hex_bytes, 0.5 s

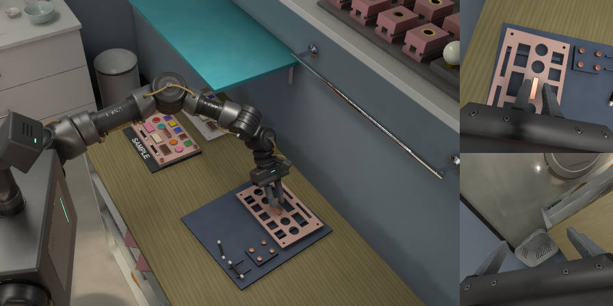R -54 1032 348, 0 100 0, -14 0 99, 110. L 145 1218 1051, 26 88 -40, -84 0 -55, 23. Base. Camera 1289, 0 69 72, 100 0 0

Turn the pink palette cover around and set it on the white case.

8008008008008008000007847F28F9800800800CB1800800800
